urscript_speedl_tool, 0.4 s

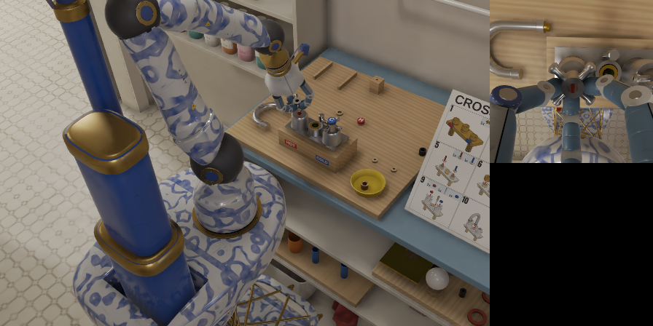R 31 899 1103, 20 95 23, 35 15 -93, 12, tips 0 -17 146, 17 11 146, -4 2 145. Base. Camera 1799, -7 70 71, 99 10 0

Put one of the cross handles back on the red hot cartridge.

speedl(in_tool([0.003, -0.001, 0.007, 0.01, 0.01, 0.00]), a=5)
rq_move(255)
set_thumb([0.000, 0.000, 0.000])
set_index([0.000, 0.000, 0.000])
set_middle([0.000, 0.000, 0.000])
set_base([0.000, 0.000, 0.000])
